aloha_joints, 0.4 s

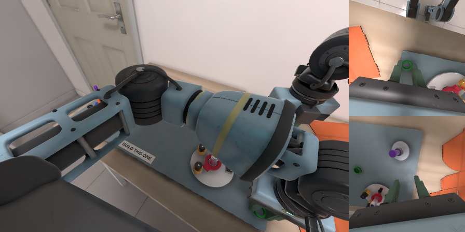R joints 126 31 -82 95 -87 98 52, 540 -138 106, 1 0 -100, 21 -98 0, 39. L joints 121 -9 -91 96 88 -90 98, 351 -134 25, 0 0 -100, 13 99 0, 25. Torso joints 314. Base. Head 22 47. Camera 217 30 414, 63 26 -73, 38 -93 0
[2.110, -0.156, -1.580, 1.681, 1.534, -1.572, 1.707, 0.23, 2.195, 0.544, -1.437, 1.656, -1.522, 1.718, 0.906, 0.36, 0.314, 0.000, 0.000, 0.000, 0.386, 0.821]

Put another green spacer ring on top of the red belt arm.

[2.199, -0.085, -1.486, 1.721, 1.637, -1.648, 1.666, 0.18, 2.197, 0.542, -1.437, 1.654, -1.521, 1.719, 0.906, 0.36, 0.313, 0.000, 0.000, 0.000, 0.383, 0.821]
